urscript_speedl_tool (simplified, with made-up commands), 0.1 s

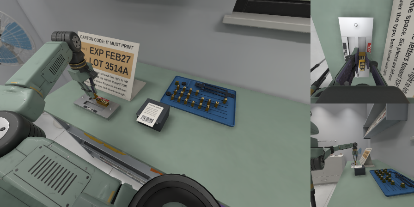R -323 419 478, 0 100 0, 44 0 90, 17. Base. Head 21 46. Camera 1320, 0 73 69, 100 0 0

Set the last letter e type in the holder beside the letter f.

speedl(in_tool([-0.002, 0.011, 0.044, 0.00, 0.00, 0.00]), a=5)
rq_move(230)
set_base([0.000, 0.000, 0.00])
set_head([0.00, 0.00])
